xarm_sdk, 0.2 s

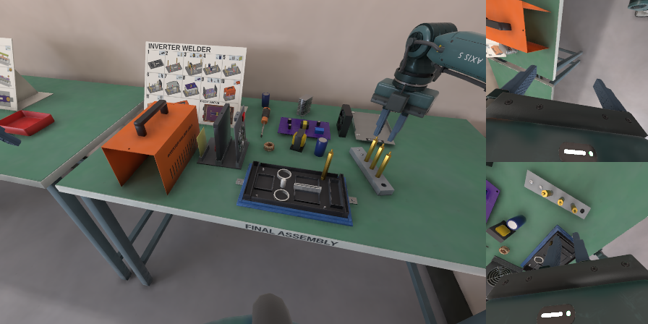R 626 -299 977, -1 0 -100, -65 -76 0, 23. L 308 407 1067, 42 -2 -91, -89 17 -42, 110. Base. Head 6 41. Camera 113 9 1292, 75 8 -65, 10 -99 0
right.set_servo_cartesian([625.9, -298.8, 976.8, 179.9, 0.5, -40.6])
right.set_gripper_position(181)
left.set_servo_cartesian([308.3, 407.2, 1067.5, -155.2, 3.3, -99.3])
left.set_gripper_position(850)
base.move(0.0, 0.0, 0.0)
head.move(5.8, 40.6)

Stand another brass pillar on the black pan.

right.set_servo_cartesian([631.4, -328.1, 960.8, 179.8, 0.3, -26.7])
left.set_servo_cartesian([308.5, 407.2, 1067.2, -155.3, 3.3, -99.3])
